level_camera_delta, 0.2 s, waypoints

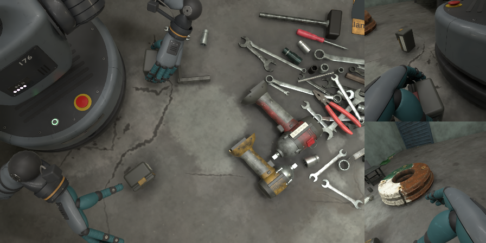R -151 783 -58, 81 58 2, 2 0 -100, 96, tips 15 -12 123, 21 106 124, 4 106 125, -13 107 122, -28 104 102. L -105 1015 389, -50 87 5, 11 0 99, 90, tips 15 5 124, 21 -99 125, 4 -100 125, -12 -100 122, -28 -100 105. Camera 1114, -1 98 19, 100 1 0

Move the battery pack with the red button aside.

R500500500500500500500 L500500500500500500499t500498500i500500500m500502500r500502500l500500500
